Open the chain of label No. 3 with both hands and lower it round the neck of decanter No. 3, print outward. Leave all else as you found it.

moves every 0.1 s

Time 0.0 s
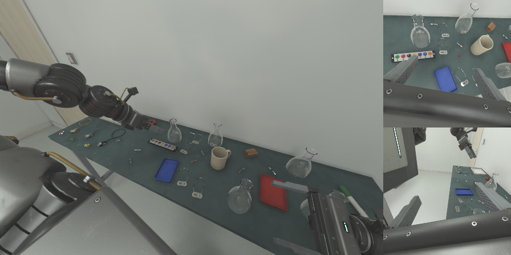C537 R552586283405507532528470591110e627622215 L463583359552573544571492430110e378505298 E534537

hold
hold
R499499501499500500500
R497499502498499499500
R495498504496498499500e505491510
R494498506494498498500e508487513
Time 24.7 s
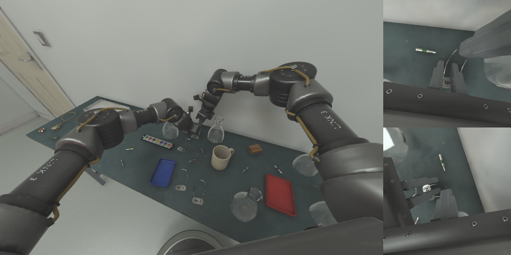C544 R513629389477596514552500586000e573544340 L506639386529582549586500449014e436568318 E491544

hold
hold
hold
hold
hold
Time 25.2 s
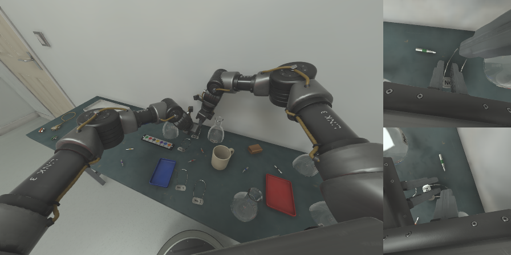C544 R513629389477596514552500586000e573544340 L506639386529582549586500449014e436568318 E491544

hold
hold
hold
hold
hold
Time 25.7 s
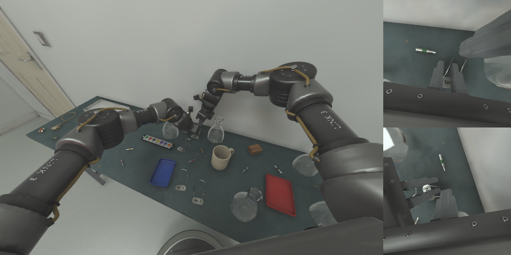C544 R513629389477596514552500586000e573544340 L506639386529582549586500449014e436568318 E491544

hold
hold
hold
hold
hold
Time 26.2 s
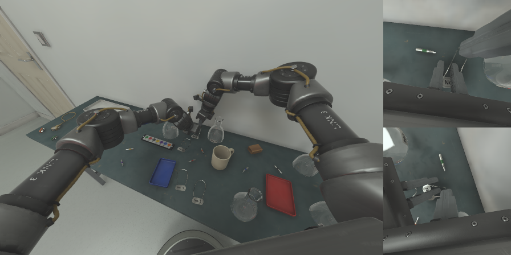C544 R513629389477596514552500586000e573544340 L506639386529582549586500449014e436568318 E491544

hold
hold
hold
hold
hold
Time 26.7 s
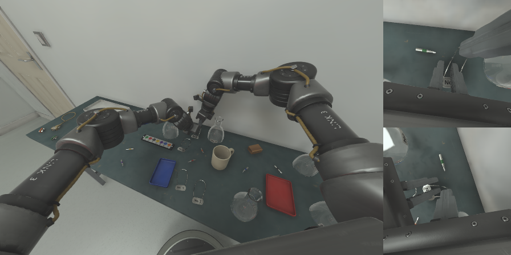C544 R513629389477596514552500586000e573544340 L506639386529582549586500449014e436568318 E491544

hold
hold
hold
hold
hold
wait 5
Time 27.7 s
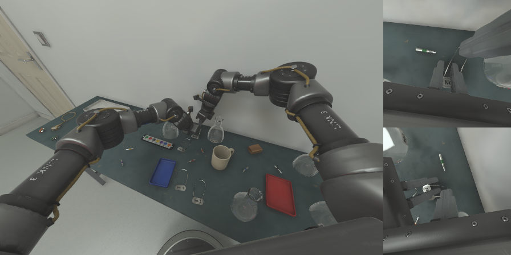C544 R513629389477596514552500586000e573544340 L506639386529582549586500449014e436568318 E491544

hold
hold
hold
hold
hold
hold
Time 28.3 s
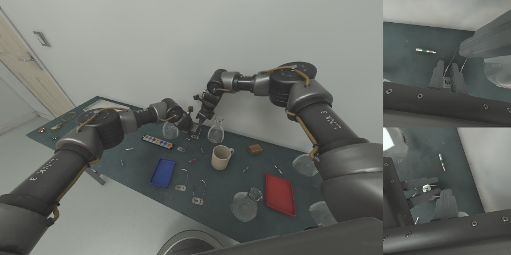C544 R513629389477596514552500586000e573544340 L506639386529582549586500449014e436568318 E491544

hold
hold
hold
hold
hold
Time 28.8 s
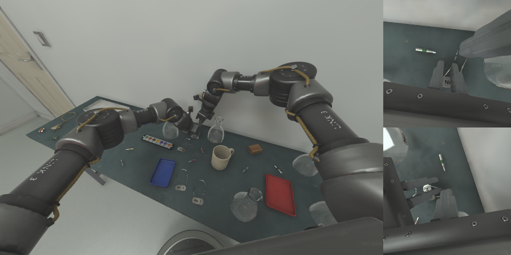C544 R513629389477596514552500586000e573544340 L506639386529582549586500449014e436568318 E491544

hold
hold
hold
hold
hold
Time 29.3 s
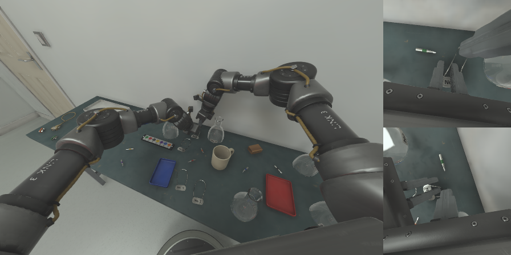C544 R513629389477596514552500586000e573544340 L506639386529582549586500449014e436568318 E491544

hold
hold
hold
hold
hold
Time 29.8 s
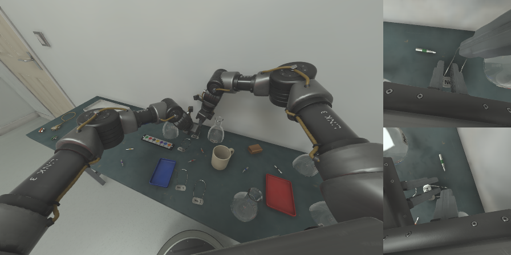C544 R513629389477596514552500586000e573544340 L506639386529582549586500449014e436568318 E491544

hold
hold
hold
hold
hold
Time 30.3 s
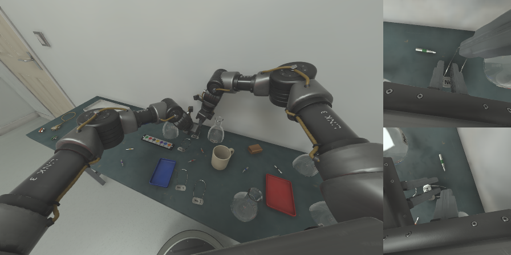C544 R513629389477596514552500586000e573544340 L506639386529582549586500449014e436568318 E491544

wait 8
L503502503502501499500
L505503506503503498500
L506504506503504498500
L505503506503503499500
L503502503
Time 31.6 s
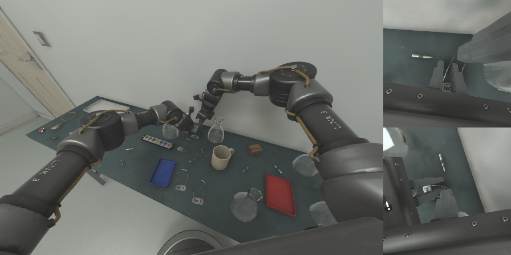C544 R513629389477596514552500586000e573544340 L509640388533579551584500445014e437570317 E491544

hold
L500500500500500499500
L500500500500500499486
hold
hold
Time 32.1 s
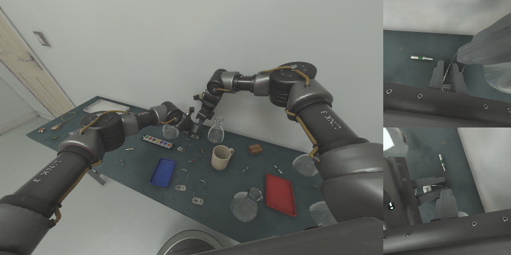C544 R513629389477596514552500586000e573544340 L509641388534579551584500445013e436570317 E491544

hold
hold
hold
hold
hold
hold
hold
L500499499
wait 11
R500497498 L498493498
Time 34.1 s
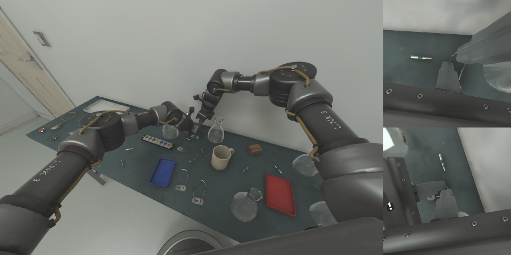C544 R513629389477596514552500586000e573544340 L509640388534579552584500445000e436570317 E491544

R500493496 L496486496
R500488494 L494480496500501500500
R500485494 L493478495500503501500
R501483494 L493476495500503500500
R501482494501501501500 L494476494499504500500
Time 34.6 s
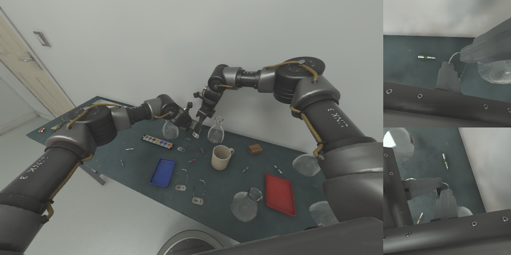C544 R513623386477596514552500586000e576540339 L506631386535579551582500443000e430564318 E491544

R501481493502501503500 L495474495499506501500
R502479492503501504500 L498472493500509501500
R504478490503501506500 L501470492500511501500
R503477489504501507500 L501468491499513501500
R500475488505501508500 L499467489498515501500
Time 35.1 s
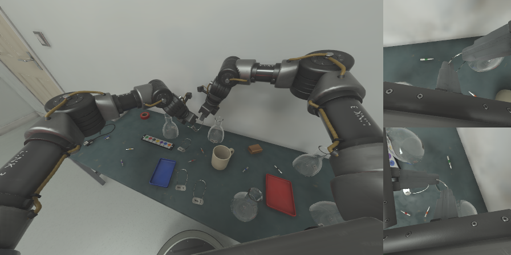C544 R515612382469593520553500585000e587535336 L505616382542580544572501430000e426554318 E491544

R496475487505502508500 L495469487499515501500
R490477485504502507500 L488471485499514501500
R483478483504501507500 L483473483499514501500
R477479481504501506500 L478475483499513500500
R475481481504501505500 L475477482499513500500
